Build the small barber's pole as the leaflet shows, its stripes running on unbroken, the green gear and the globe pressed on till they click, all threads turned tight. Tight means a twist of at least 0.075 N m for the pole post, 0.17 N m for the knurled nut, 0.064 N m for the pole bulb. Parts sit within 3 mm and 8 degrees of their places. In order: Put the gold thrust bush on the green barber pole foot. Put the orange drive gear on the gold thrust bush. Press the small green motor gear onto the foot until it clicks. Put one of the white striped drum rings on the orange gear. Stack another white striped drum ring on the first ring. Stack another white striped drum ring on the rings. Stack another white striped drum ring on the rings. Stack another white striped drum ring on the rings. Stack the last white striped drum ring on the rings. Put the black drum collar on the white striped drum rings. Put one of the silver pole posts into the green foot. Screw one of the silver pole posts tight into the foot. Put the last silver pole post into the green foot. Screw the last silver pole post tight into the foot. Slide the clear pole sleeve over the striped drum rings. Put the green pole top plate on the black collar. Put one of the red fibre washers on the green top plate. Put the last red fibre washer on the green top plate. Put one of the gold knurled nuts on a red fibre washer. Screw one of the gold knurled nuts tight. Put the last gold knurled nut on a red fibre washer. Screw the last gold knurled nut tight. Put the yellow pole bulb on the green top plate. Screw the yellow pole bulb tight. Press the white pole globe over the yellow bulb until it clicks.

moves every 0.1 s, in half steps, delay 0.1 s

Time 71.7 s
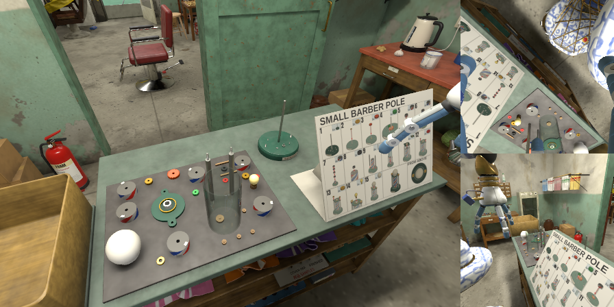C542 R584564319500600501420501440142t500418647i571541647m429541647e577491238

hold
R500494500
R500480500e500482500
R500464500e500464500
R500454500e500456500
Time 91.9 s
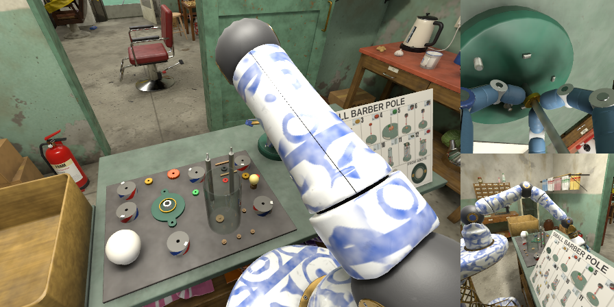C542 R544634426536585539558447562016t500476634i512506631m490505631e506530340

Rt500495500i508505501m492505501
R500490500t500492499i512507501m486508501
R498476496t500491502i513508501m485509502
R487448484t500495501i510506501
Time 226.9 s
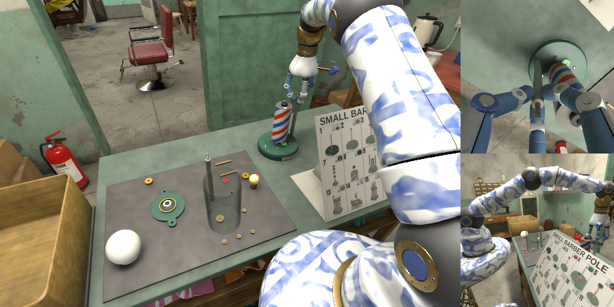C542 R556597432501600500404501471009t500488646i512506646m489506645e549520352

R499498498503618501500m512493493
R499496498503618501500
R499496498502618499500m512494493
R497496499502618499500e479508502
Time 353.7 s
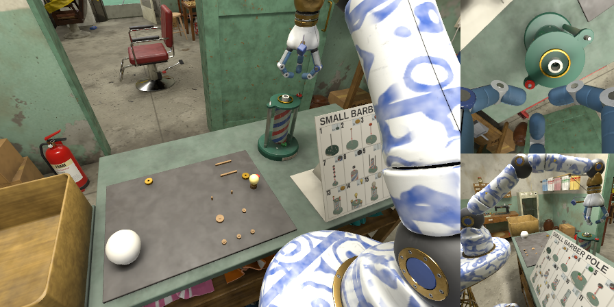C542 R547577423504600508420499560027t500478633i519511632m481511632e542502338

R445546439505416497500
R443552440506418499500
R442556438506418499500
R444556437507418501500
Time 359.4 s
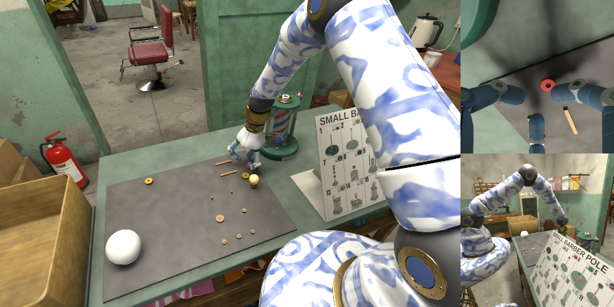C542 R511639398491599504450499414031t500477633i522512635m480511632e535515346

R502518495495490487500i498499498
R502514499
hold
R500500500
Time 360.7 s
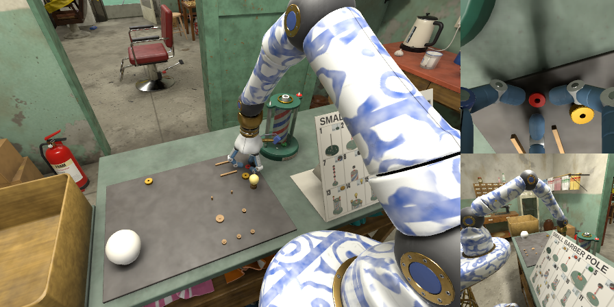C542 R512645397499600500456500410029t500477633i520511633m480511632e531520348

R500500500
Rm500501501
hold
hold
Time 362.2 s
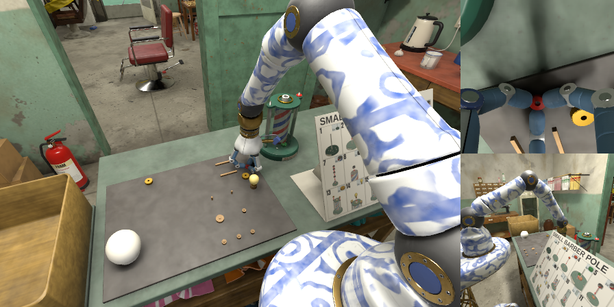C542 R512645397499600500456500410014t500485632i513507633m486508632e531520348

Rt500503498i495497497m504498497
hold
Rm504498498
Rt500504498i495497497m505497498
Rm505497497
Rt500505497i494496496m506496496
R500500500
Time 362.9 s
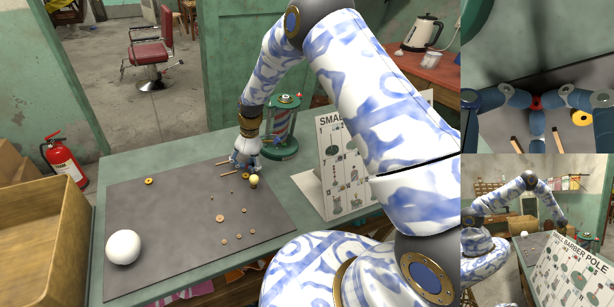C542 R512645397499600500456500410013t500485632i512507632m487507632e531520348

R500486500499498498500
R500466500
R500434500500494500500
R500406500500490500500
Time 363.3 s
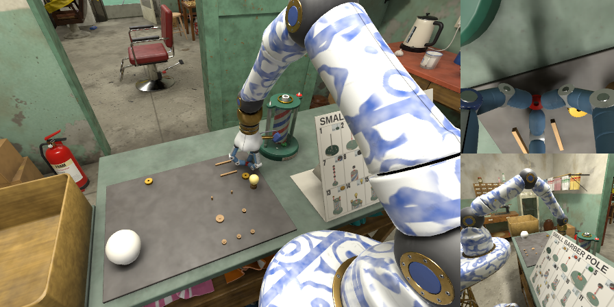C542 R512637397500600500458500409013t500485632i512507632m487507632e532515345

R500390500498490501500
R501384502498490501500
R506384508497488499500
R511384512499488498500
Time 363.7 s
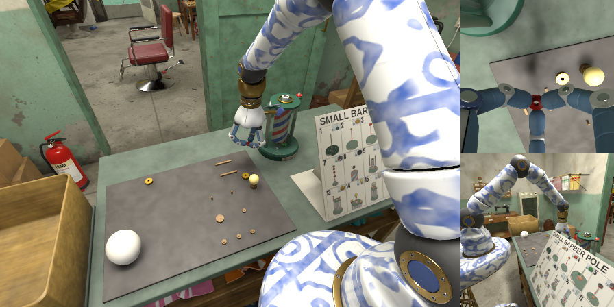C542 R512612397500600500465500406013t500485632i512507632m487507632e538502336

R519390524499488498500
R530396536498488501500e519482485
R546418552498486501500
R562444569499486498500
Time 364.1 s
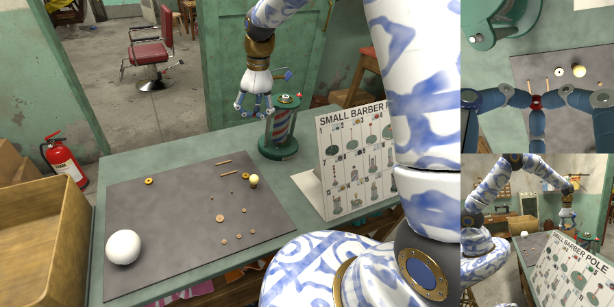C542 R519590405500600500475500403013t500485632i512507632m487507632e542498333

R562472569499490498500
R550488555500494500500
R529498532500496500500
R512500514
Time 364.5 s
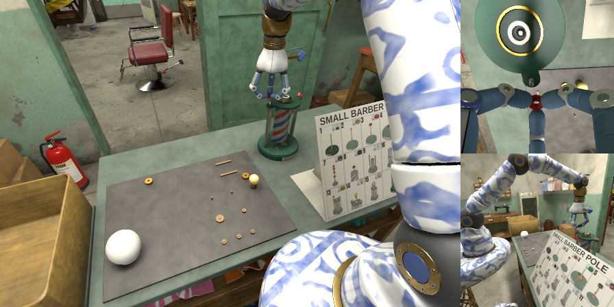C542 R529586416500600499480499402013t500485632i512507632m487507632e547504340

R503500505
hold
Rm505496497
hold
hold
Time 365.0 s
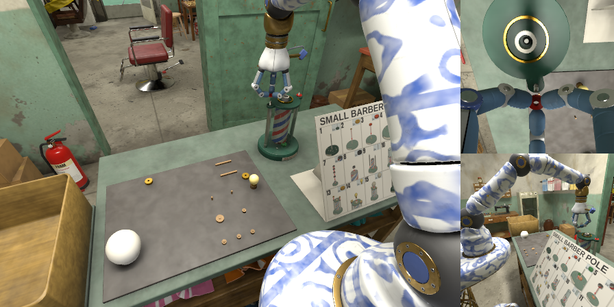C542 R529586417501600499480499402013t500485632i511507632m487507632e547504340

R502504499
R502508499
R500510500
R500510500
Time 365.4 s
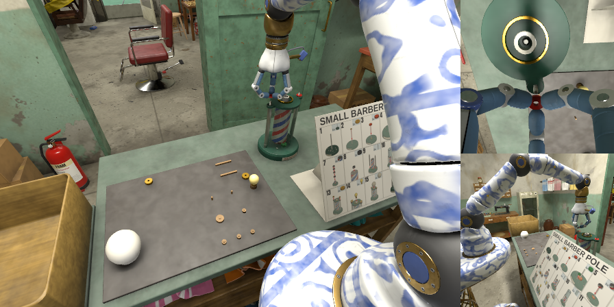C542 R530588417501600499480500402013t500485632i511507632m487507632e547504341

R501510502
R503510501
R502510499
R500510500
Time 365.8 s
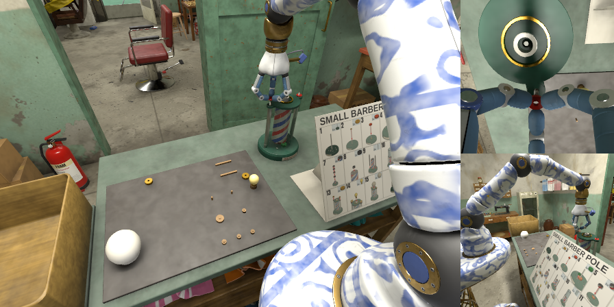C542 R530590417501600499480500402013t500485632i511507632m487507632e547505341

R500508500
R500506500
R500506500
R500506500
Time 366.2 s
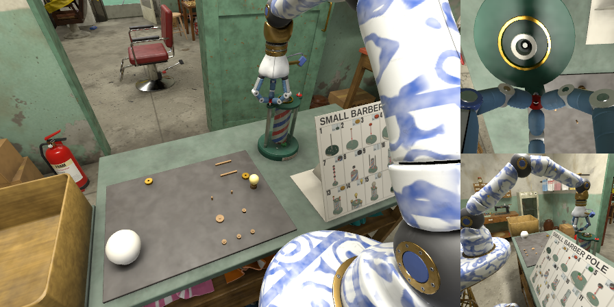C542 R530592417501600499480500402013t500485632i511507632m487507632e547506342

R500508500
R500510500i495495496m506496496
R500510500
R500510500
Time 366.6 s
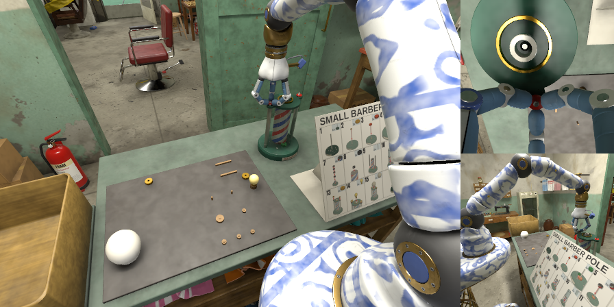C542 R530594417501600499480500402013t500485632i511507632m487507632e547506342

hold
R500500500
hold
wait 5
R500498500t500503499i498498499m503498499
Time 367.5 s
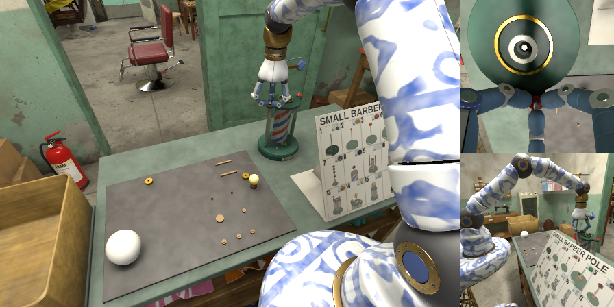C542 R530594417500600499480500402013t500485632i512506632m487507632e547506342

Rt500499500i500500501m500500501
Ri501501500m499501500
Rt500498500i502501500m498501500
Rt500497500i503502500m497502500
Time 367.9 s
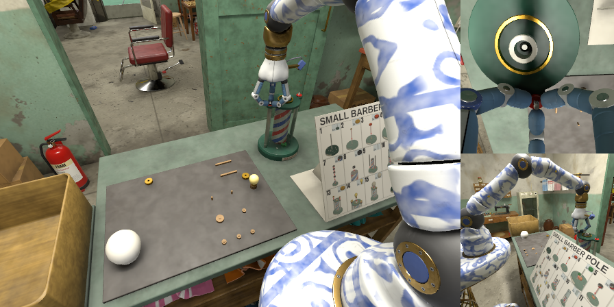C542 R530594417500600499480500402014t500484632i512507632m486507632e547506342

R500496500t500492500i509505500m493505500
R500486500t500489500i511507500m490506500
R499476498i510506500
R499472498
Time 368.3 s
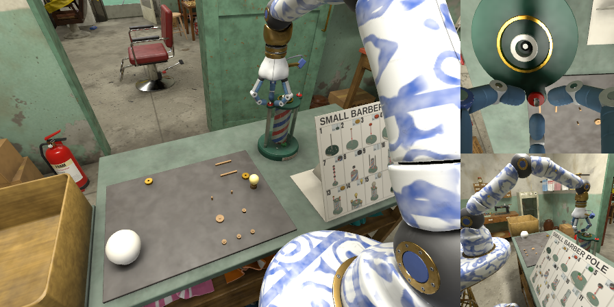C542 R530591417501600499480500402035t500474632i522513632m478513632e547505341

R500472500
R501482502m499501500
hold
hold
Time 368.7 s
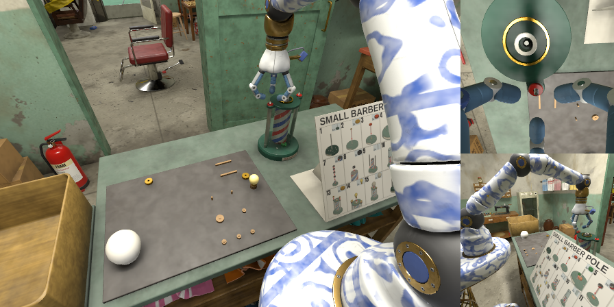C542 R530588417501600499480500402041t500472632i525514632m475514632e547505341

hold
Rt500499501m500500501
Rt500494506i505503506m495503506
Rt500479514i520511514m480511514
Rt500463515i531518515m469518515
Rt500459509i536521509m464521509
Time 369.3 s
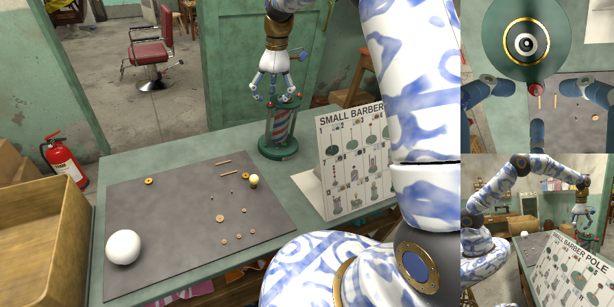C542 R530588417501600499480500402079t500452646i541524645m459524646e547505341

Rt500467501i530517501m470517501
Rt500481498
Rt500491498m492505498
hold
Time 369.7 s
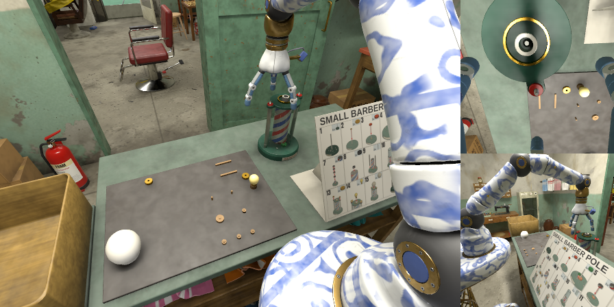C542 R530588417501600499480500402142t500419647i571540647m429540647e547505341

R499498498t500505500i498499500m502499500
R499496498500502500500t500513500i492496500m507496500
R500492500500504500500t500514500i490494500m510494500
R500486500500506500500i490495499m509495499
R499478498500510500500t500506499i491495499m509495499
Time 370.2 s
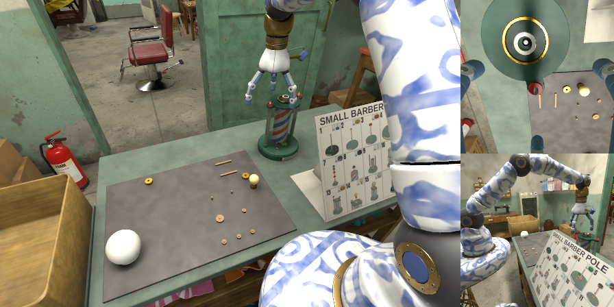C542 R530586417500600499478500402125t500432647i562536647m438536647e547504340

R497470495500516500500i490494500m509495500
R495468491500522500500t500504500i489494500m510494500
R490472481500530500500t500505500i489494500m511494500
R482478471500534500500t500507500i489494500m510494500
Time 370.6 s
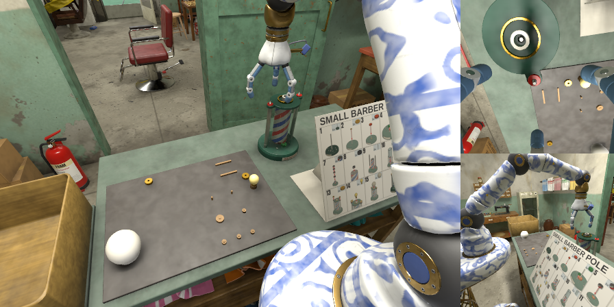C542 R529580416500600500465500406104t500437646i550529647m449530647e546501337

R474494460500538500500t500508500i489494500m510494500
R468512449500540500500t500508500i489494500m511494500
R464524442500540500500t500508500i490494500m510494500
R462532437500542500500t500508500i490494500m510494500
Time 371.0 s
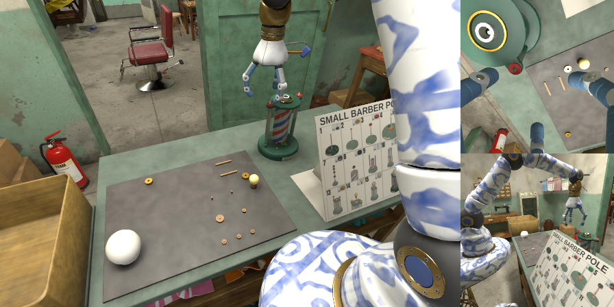C542 R523581406500600500440500420079t500446646i538522646m461523647e543495330

R460546438500544500500t500509500i490494500m510494500
R461556439499548498500t500512500i490494500m510494500
R465570444499554498500t500512500i491495500m510494500
R469584451500556500500t500512500i496497500m505498500
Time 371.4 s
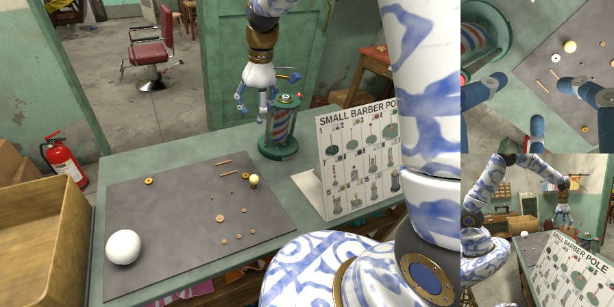C542 R515592393500600500416500446054t500458647i527516647m472516647e537492324

R478594462500556500500t500512500i497498500m505498500
R483598473500556500500t500506500m501499500
R489600483500552500500t500502499i493496498m507496498
R493600488500548500500t500502500i499500500m501499500e460544531
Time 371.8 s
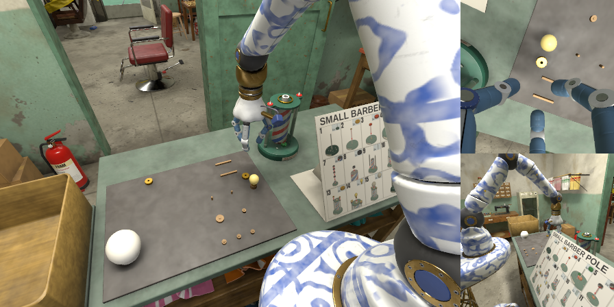C542 R510612385500600500401500485039t500470647i523513647m477513647e530498328

R497594495502546499500t500501500i499500500m501499500
R500586496502542499500t500505499i497498499m503498499
R502566499503530501500t500503500i502501500m499501500
R500540500501518502500i498499499m502499499
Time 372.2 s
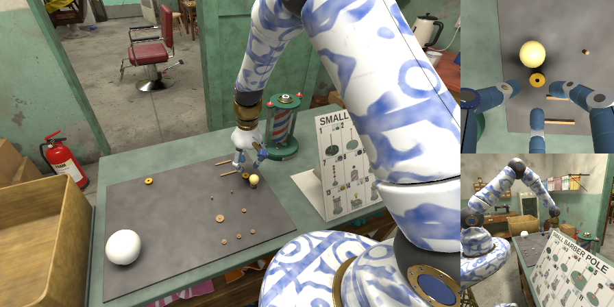C542 R509632384501600499402501517032t500473646i519511646m480511646e523508335

R500518500t500504499i495497498m505497498
R500504500500502500500t500499500i501500500m499500500
Rt500500501i503502501m497502501
Rt500499501
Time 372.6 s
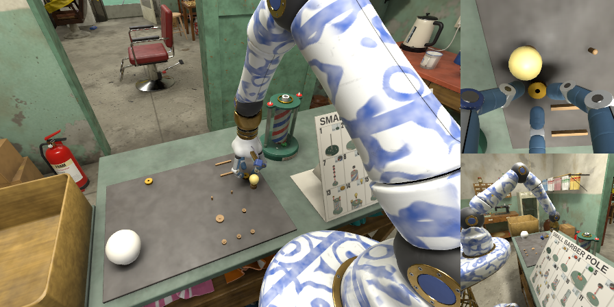C542 R509636384500600500403500523028t500475646i518510645m482510645e522509336

R500500500
R500504500
R498508501
R498512501
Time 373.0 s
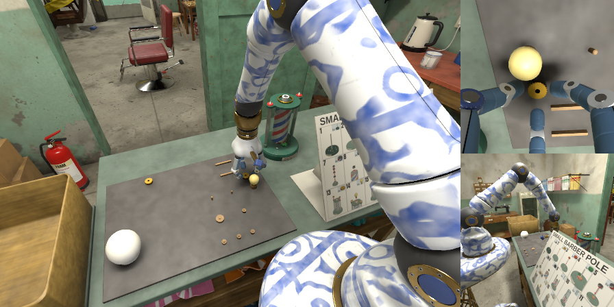C542 R509637384500600500403500523034t500474647i521513646m478513646e522510336

R498512501
R498510501
R500510500
R500510500
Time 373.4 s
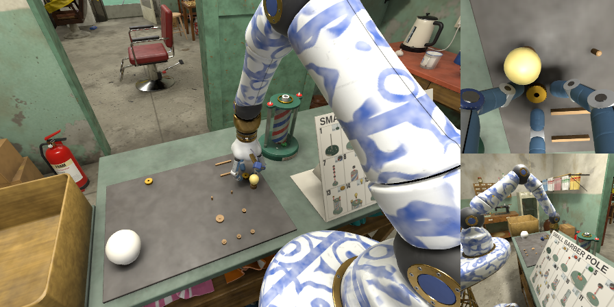C542 R509639384500600500403500523034t500474647i522513646m478513646e522512337

R500510500
R500512500
R500510500
R500500500
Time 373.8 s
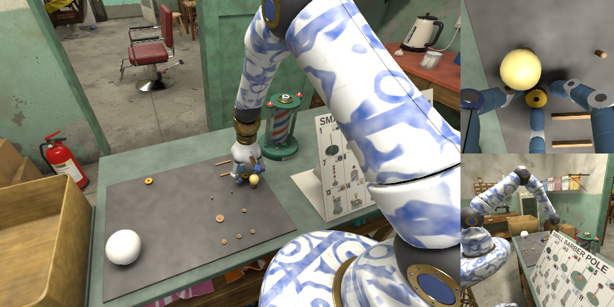C542 R509641384500600500403500523034t500474646i522513646m478513646e521513338

hold
Rm499500501
hold
hold
hold
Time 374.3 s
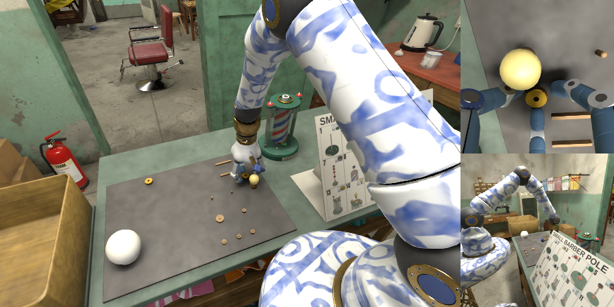C542 R509641384500600500403500523034t500475646i522513646m478513646e522513338

Rt500502500i499499500m501499500
Rt500507500i494496500m504498500
Rt500505500i492495500
Rt500505500i497498500m504498500
Rt500505500i496498500m504498500
Rm504498500
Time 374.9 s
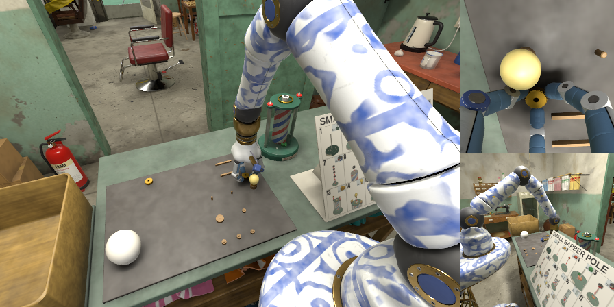C542 R509641384500600500403500523023t500481647i516510646m482510646e522513338

Rm504498500
Rt500504498i495496497m505497497
Rt500510495i488492493m512493493
Rt500515492i481489488m518489489
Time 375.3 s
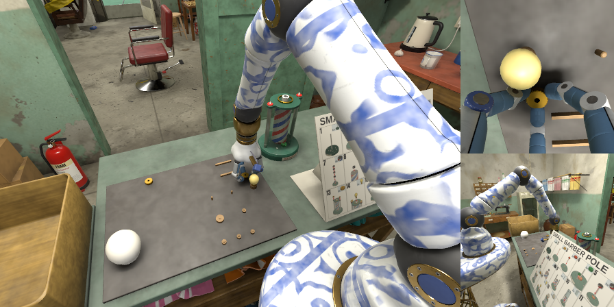C542 R509641384500600500403500523019t500483646i515509646m484510646e522513338

R500500500i482490489
Ri483491490
hold
hold
R500480500500494500500
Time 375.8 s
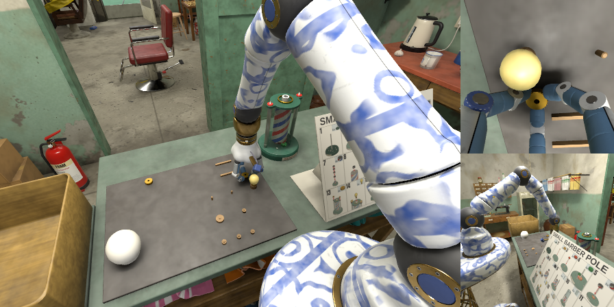C542 R509641384500600500403500523018t500484646i514508645m484509646e522513338

R500456500500486500500
R503424501500476500500
R506398506500468500500
R513386511500462500500
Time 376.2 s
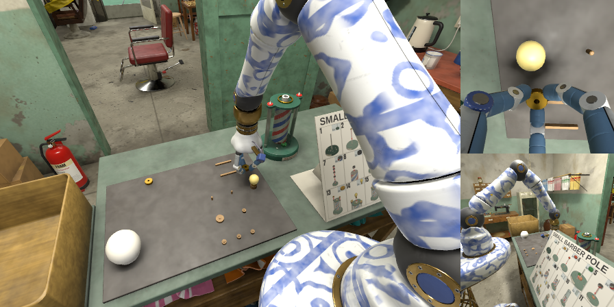C542 R509626385500600500400500506018t500484646i514508645m484509646e526503332

R519388519498458501500
R528392531498456501500
R538398541500456500500
R550408551500456500500
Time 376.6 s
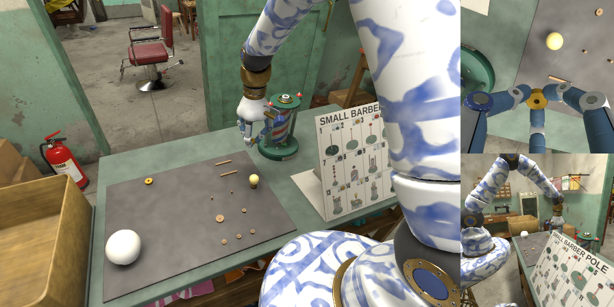C542 R515602391500600501403500474018t500484646i514508645m484509646e536494326

R558418558497456499500i484492491
R564430565497458499500
R568440572500460500500
R573448577500460500500e529526537
